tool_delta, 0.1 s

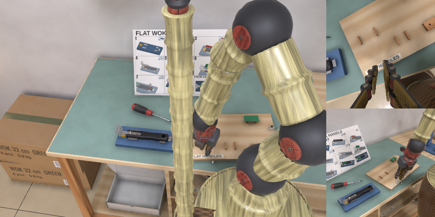R 96 995 803, 7 93 35, 88 11 -46, 13. Camera 1080, -4 70 72, 100 6 0

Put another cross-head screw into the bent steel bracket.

R500520505506506468500
